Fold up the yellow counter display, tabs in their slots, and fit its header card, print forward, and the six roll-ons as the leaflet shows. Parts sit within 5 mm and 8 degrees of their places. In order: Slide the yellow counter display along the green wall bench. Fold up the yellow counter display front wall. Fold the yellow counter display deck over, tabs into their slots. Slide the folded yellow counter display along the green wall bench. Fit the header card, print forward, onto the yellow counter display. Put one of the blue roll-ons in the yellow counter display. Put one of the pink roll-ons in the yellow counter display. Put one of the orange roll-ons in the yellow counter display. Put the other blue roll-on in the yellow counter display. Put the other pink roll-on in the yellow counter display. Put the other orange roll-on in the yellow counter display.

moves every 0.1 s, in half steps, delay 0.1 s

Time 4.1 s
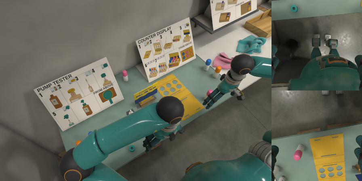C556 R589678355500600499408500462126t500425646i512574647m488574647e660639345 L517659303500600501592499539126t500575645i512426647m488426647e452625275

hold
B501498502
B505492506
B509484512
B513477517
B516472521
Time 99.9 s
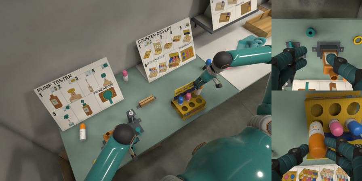C556 R579694390490598519412500453024t500479645i512520646m488521646e657646385 L477691309490598518412500453032t500525646i512476646m488475647e451652233

R498504501
hold
hold
R501512502499500503500
R503524501500500504500
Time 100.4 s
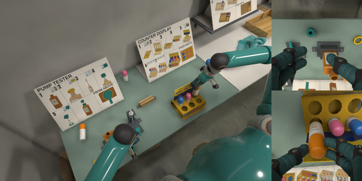C556 R577698392490598519412500453024t500479645i512520646m488521646e656647386 L477691309490598518412500453032t500525646i512476646m488475647e451652233

R502530499
R502534499
R500544500498498501500
R500552500
R500546500
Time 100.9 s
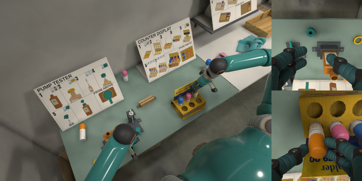C556 R577707392488598518412498453024t500479645i512520646m488521646e658650386 L477691309490598518412500453032t500525646i512476646m488475647e451652233

R500532500
R500516500
R499506498
hold
hold
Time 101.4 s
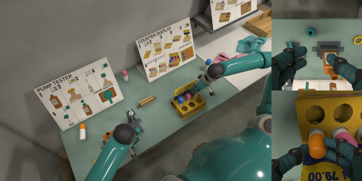C556 R577714392488598518412498453024t500479644i512520646m488521646e658653388 L477691309490598518412500453032t500525646i512476646m488475647e451652233

Rt500511496i500491497m500490497
Rt500504499i500497499m500497499
Rt500499500i500501500m500501500
Rt500498500i500502500m500502500
hold
Ri500501500m500501500
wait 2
R500496500
R505470497
R514442497
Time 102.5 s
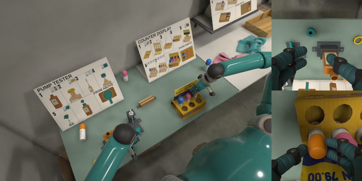C556 R577714392488598518412498453029t500476645i512522646m488523646e658653388 L477691309490598518412500453032t500525646i512476646m488475647e451652233

R544446506i500502500
R575466516t500499500m500501500
R592484527502500499500
R597492536501500497500
R592494543t500499501
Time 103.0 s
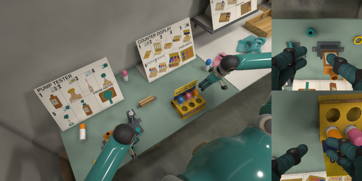C556 R591703394488597518412498453031t500476645i512524646m488524646e672652378 L477691309490598518412500453032t500525646i512476646m488475647e451652233

R587496551
R578496560501500497500
R564496572
R531496586
R502498597501498497500
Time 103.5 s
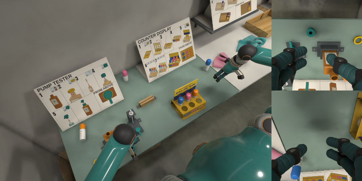C556 R614702409489598518412499452032t500475646i512524646m488524646e686656365 L477691309490598518412500453032t500525646i512476646m488475647e451652233

R487498602
R486498603e451494547
R485498602e445490546
R484496600
R486498592504500498500
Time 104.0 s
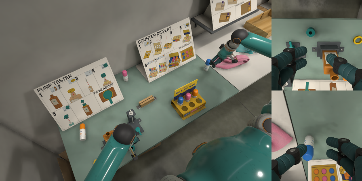C556 R613702436489598517413499451032t500475646i512524646m488524646e674654377 L477691309490598518412500453032t500525646i512476646m488475647e451652233

R488498575
R492498543
hold
R498498501
hold
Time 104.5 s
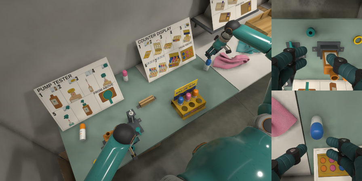C556 R611701452490598518413500451032t500475646i512524646m488524646e664654385 L477691309490598518412500453032t500525646i512476646m488475647e451652234

R500504500t500497500i500504501m500504501
R500532500
R500560500t500497500i500503500m500503500
R498564501
R498552501
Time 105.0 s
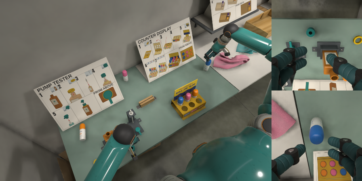C556 R611708452490598518413500451038t500472646i512527647m488527647e665656385 L477691309490598518412500453032t500525646i512476646m488475647e451652233

R500530500
hold
hold
hold
Rt500505500i500495500m500496500
hold
